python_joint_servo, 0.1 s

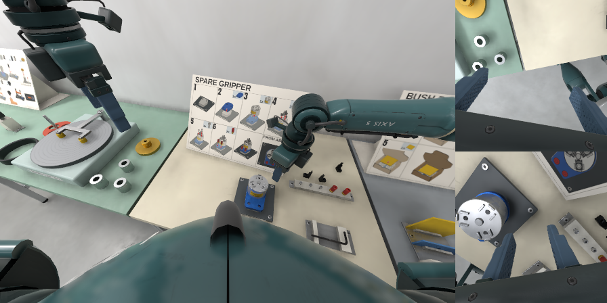R joints 95 48 -100 123 -91 83 -148, 369 -162 963, 0 0 -100, 68 -73 0, 43. L joints 123 56 -93 113 -64 106 19, 370 239 1174, 0 2 -100, -65 -76 -1, 110. Torso joints 421. Base. Head 0 48. Camera 108 0 1347, 67 0 -74, 0 -100 0
right.servo_j([1.651, 0.830, -1.748, 2.146, -1.591, 1.442, -2.580])
right.gripper.move(0.043)
left.servo_j([2.141, 0.979, -1.626, 1.969, -1.112, 1.844, 0.331])
left.gripper.move(0.110)
torso.move(0.421)
base.move(0.000, 0.000, 0.000)
head.move(0.002, 0.838)

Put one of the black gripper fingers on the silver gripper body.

right.servo_j([1.666, 0.975, -1.788, 2.104, -1.596, 1.424, -2.591])
right.gripper.move(0.032)
left.servo_j([2.142, 0.978, -1.625, 1.967, -1.111, 1.846, 0.331])
head.move(0.003, 0.838)
